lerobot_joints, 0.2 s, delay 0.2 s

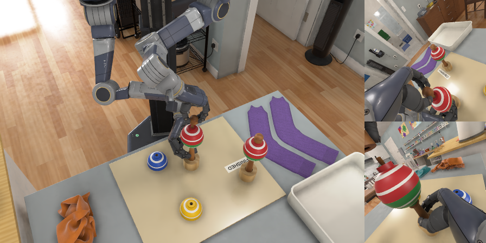R joints 1 32 -80 82 -37 -85 161, 517 69 81, 74 47 -47, 54 -84 0, 17, tips 15 29 125, 23 60 126, 7 62 125, -10 42 56, -22 42 51. L joints -54 81 55 59 -103 -114 82, 517 77 274, -1 0 -100, 10 -100 0, 19, tips 16 -28 124, 24 -63 125, 6 -62 125, -10 -43 56, -22 -42 51. Torso joints 591. Base. Camera 1140 -35 1016, -64 8 -77, 12 99 0
{"right_j1.pos": 0.5, "right_j2.pos": 31.9, "right_j3.pos": -79.6, "right_j4.pos": 82.4, "right_j5.pos": -36.5, "right_j6.pos": -84.7, "right_j7.pos": 161.2, "right_grip.pos": 18, "right_thumb_x.pos": 15.1, "right_thumb_y.pos": 29.3, "right_thumb_z.pos": 124.6, "right_index_x.pos": 23.5, "right_index_y.pos": 60.3, "right_index_z.pos": 126.0, "right_middle_x.pos": 6.7, "right_middle_y.pos": 62.1, "right_middle_z.pos": 125.4, "right_ring_x.pos": -10.3, "right_ring_y.pos": 42.2, "right_ring_z.pos": 55.9, "right_little_x.pos": -21.9, "right_little_y.pos": 42.0, "right_little_z.pos": 50.7, "left_j1.pos": -53.8, "left_j2.pos": 80.9, "left_j3.pos": 55.2, "left_j4.pos": 59.2, "left_j5.pos": -102.8, "left_j6.pos": -114.3, "left_j7.pos": 81.5, "left_grip.pos": 20, "left_thumb_x.pos": 15.8, "left_thumb_y.pos": -28.0, "left_thumb_z.pos": 124.2, "left_index_x.pos": 24.0, "left_index_y.pos": -62.5, "left_index_z.pos": 125.3, "left_middle_x.pos": 6.4, "left_middle_y.pos": -61.6, "left_middle_z.pos": 124.7, "left_ring_x.pos": -10.0, "left_ring_y.pos": -43.2, "left_ring_z.pos": 55.8, "left_little_x.pos": -21.8, "left_little_y.pos": -41.9, "left_little_z.pos": 50.8, "t1.pos": 591.0, "forward.pos": 0.0, "left.pos": 0.0, "turn_left.pos": 0.0}

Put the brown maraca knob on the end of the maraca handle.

{"right_j1.pos": 0.6, "right_j2.pos": 31.9, "right_j3.pos": -79.6, "right_j4.pos": 82.5, "right_j5.pos": -36.5, "right_j6.pos": -84.7, "right_j7.pos": 161.2, "right_grip.pos": 2, "right_thumb_x.pos": 17.0, "right_thumb_y.pos": 48.3, "right_thumb_z.pos": 118.8, "right_index_x.pos": 21.5, "right_index_y.pos": 48.5, "right_index_z.pos": 122.0, "right_middle_x.pos": 6.1, "right_middle_y.pos": 53.5, "right_middle_z.pos": 122.1, "right_ring_x.pos": -10.5, "right_ring_y.pos": 42.5, "right_ring_z.pos": 55.9, "right_little_x.pos": -21.3, "right_little_y.pos": 41.1, "right_little_z.pos": 51.1, "left_j1.pos": -53.9, "left_j2.pos": 81.0, "left_j3.pos": 57.1, "left_j4.pos": 58.3, "left_j5.pos": -103.6, "left_j6.pos": -114.0, "left_j7.pos": 84.1, "left_grip.pos": 5, "left_thumb_x.pos": 16.8, "left_thumb_y.pos": -41.0, "left_thumb_z.pos": 121.2, "left_index_x.pos": 22.0, "left_index_y.pos": -55.5, "left_index_z.pos": 123.3, "left_middle_x.pos": 6.4, "left_middle_y.pos": -57.1, "left_middle_z.pos": 123.1, "left_ring_x.pos": -10.2, "left_ring_y.pos": -43.5, "left_ring_z.pos": 55.6, "left_little_x.pos": -21.3, "left_little_y.pos": -41.6, "left_little_z.pos": 51.0, "t1.pos": 591.0, "forward.pos": 0.0, "left.pos": 0.0, "turn_left.pos": 0.0}
